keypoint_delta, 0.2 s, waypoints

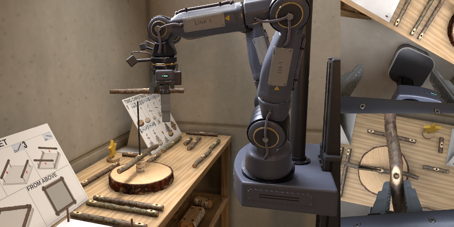R -75 183 1373, -35 93 4, 10 0 99, 20. L -18 193 957, 0 100 0, -4 0 100, 110. Base. Camera 535, 0 20 98, 100 2 0

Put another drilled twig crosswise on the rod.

R485491462500499534503500493 L500500500 B500500500
